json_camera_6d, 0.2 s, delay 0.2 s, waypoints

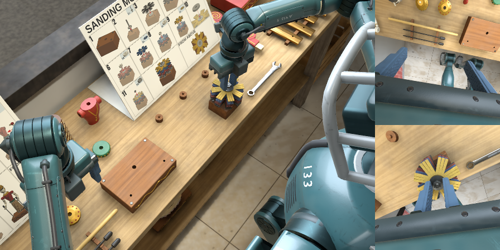R 112 -114 1100, -1 56 83, 82 -48 33, 21. L -215 136 746, -2 56 83, 63 -64 44, 110. Base. Camera 952, 2 -56 -83
{"right": {"position": [0.112, -0.114, 1.100], "rotation": [-0.578, -0.681, 0.449, 0.816, -0.475, 0.330], "gripper": 0.021}, "left": {"position": [-0.215, 0.136, 0.746], "rotation": [-0.775, -0.532, 0.342, 0.632, -0.638, 0.440], "gripper": 0.110}, "base": [0.000, 0.000, 0.000]}

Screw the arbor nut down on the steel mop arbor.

{"right": {"position": [0.113, -0.114, 1.100], "rotation": [-0.999, -0.036, 0.010, 0.035, -0.831, 0.555], "gripper": 0.009}, "left": {"position": [-0.215, 0.136, 0.746], "rotation": [-0.775, -0.532, 0.342, 0.632, -0.638, 0.440], "gripper": 0.110}, "base": [0.000, 0.000, 0.000]}
